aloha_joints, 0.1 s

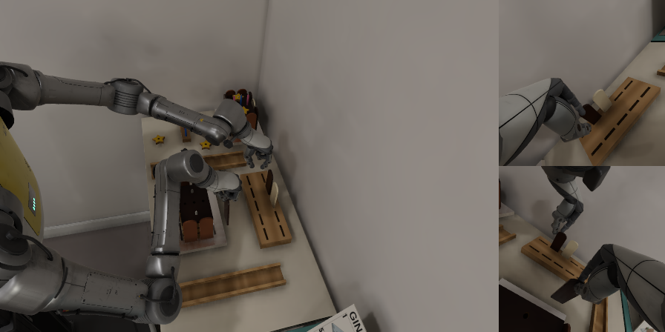R joints 32 13 -48 107 -4 -101 67, 602 -38 194, 5 -1 -100, 98 -20 5, 0, tips 17 43 133, 18 58 134, 7 49 68, -11 47 60. L joints 53 27 -54 81 40 -60 31, 758 54 183, -1 -1 -100, -88 47 0, 9, tips 16 -33 134, 17 -68 135, 7 -47 80, -11 -43 71. Torso joints 928. Base. Camera 314 -623 1105, 34 56 -75, 90 -44 8
[0.922, 0.469, -0.940, 1.417, 0.702, -1.047, 0.542, 0.08, 0.016, -0.033, 0.134, 0.017, -0.068, 0.135, 0.007, -0.047, 0.080, -0.011, -0.043, 0.071, 0.562, 0.220, -0.845, 1.872, -0.077, -1.771, 1.163, 0.00, 0.017, 0.043, 0.133, 0.018, 0.058, 0.134, 0.007, 0.049, 0.068, -0.011, 0.047, 0.060, 0.928, 0.000, 0.000, 0.000]

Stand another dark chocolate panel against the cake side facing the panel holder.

[0.952, 0.384, -0.936, 1.288, 0.590, -1.077, 0.685, 0.09, 0.016, -0.033, 0.134, 0.017, -0.069, 0.135, 0.007, -0.047, 0.080, -0.011, -0.043, 0.071, 0.561, 0.220, -0.845, 1.873, -0.077, -1.771, 1.162, 0.00, 0.020, 0.071, 0.119, 0.023, 0.031, 0.119, 0.007, 0.048, 0.068, -0.011, 0.047, 0.060, 0.928, 0.000, 0.000, 0.000]
